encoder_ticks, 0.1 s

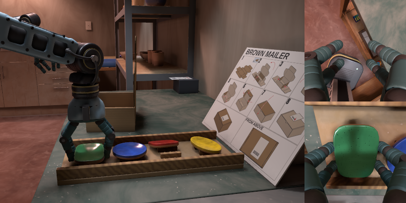R joints 73 132 -93 133 88 -71 34, 201 -486 36, 0 0 -100, 83 -55 0, 63, tips 18 -38 131, 19 41 131, -19 40 131, -19 -39 131. L joints 98 67 -88 124 -94 82 -6, 455 218 155, 30 -9 -95, 41 -89 21, 39, tips 18 28 131, 19 -27 131, -19 -28 131, -19 28 131. Torso joints 582. Base. Camera -124 -1017 306, 69 68 -24, 70 -71 0
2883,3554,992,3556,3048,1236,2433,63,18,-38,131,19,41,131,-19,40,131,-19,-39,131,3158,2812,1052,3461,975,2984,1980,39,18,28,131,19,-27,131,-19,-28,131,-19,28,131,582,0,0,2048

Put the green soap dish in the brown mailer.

2885,3558,1001,3558,3055,1228,2431,48,18,-20,128,19,12,126,-19,12,126,-19,-11,126,3158,2812,1052,3461,975,2984,1979,40,18,28,131,19,-28,131,-19,-28,130,-19,28,131,582,0,0,2048
